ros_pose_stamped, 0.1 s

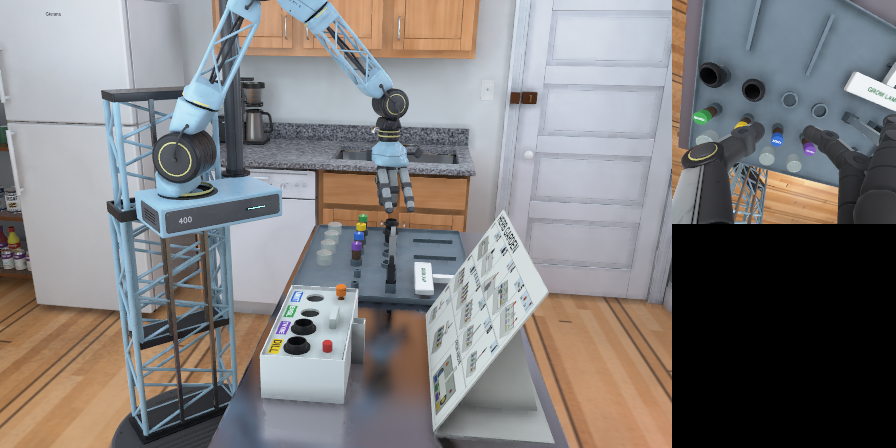R 339 480 1078, 3 -2 -100, 91 -41 3, 52, tips 0 -38 176, 30 124 157, 0 37 178, -30 124 157. Camera 1557 -573 1538, -77 55 -31, 58 81 1
pose: {position: {x: 0.3386, y: 0.4801, z: 1.0777}, orientation: {x: 0.839, y: 0.543, z: 0.006, w: 0.015}}
gripper: {position: 0.0518}
thumb: {thumb_x: 0.0000, thumb_y: -0.0385, thumb_z: 0.1759}
index: {index_x: 0.0303, index_y: 0.1243, index_z: 0.1573}
middle: {middle_x: 0.0000, middle_y: 0.0366, middle_z: 0.1778}
ring: {ring_x: -0.0303, ring_y: 0.1244, ring_z: 0.1571}

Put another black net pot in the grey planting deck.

pose: {position: {x: 0.3113, y: 0.5172, z: 1.0494}, orientation: {x: 0.836, y: 0.549, z: 0.007, w: 0.014}}
gripper: {position: 0.0520}
thumb: {thumb_x: 0.0000, thumb_y: -0.0388, thumb_z: 0.1760}
index: {index_x: 0.0303, index_y: 0.1237, index_z: 0.1574}
middle: {middle_x: 0.0000, middle_y: 0.0364, middle_z: 0.1778}
ring: {ring_x: -0.0303, ring_y: 0.1242, ring_z: 0.1573}
